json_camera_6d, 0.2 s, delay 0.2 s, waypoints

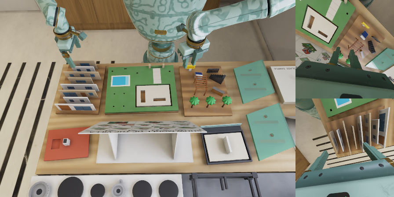R -336 -202 914, 3 49 87, -4 87 -49, 110. L 177 -148 842, 1 49 87, 92 -34 18, 30. Base. Camera 878, -2 -49 -87
{"right": {"position": [-0.336, -0.202, 0.914], "rotation": [0.999, 0.019, -0.044, -0.038, 0.873, -0.487], "gripper": 0.110}, "left": {"position": [0.177, -0.148, 0.842], "rotation": [-0.389, -0.799, 0.459, 0.921, -0.344, 0.182], "gripper": 0.030}, "base": [0.000, 0.000, 0.000]}

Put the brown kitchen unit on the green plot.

{"right": {"position": [-0.336, -0.202, 0.914], "rotation": [0.999, 0.019, -0.043, -0.038, 0.873, -0.487], "gripper": 0.110}, "left": {"position": [0.222, -0.130, 0.858], "rotation": [-0.535, -0.731, 0.423, 0.844, -0.471, 0.255], "gripper": 0.030}, "base": [0.000, 0.000, -0.001]}
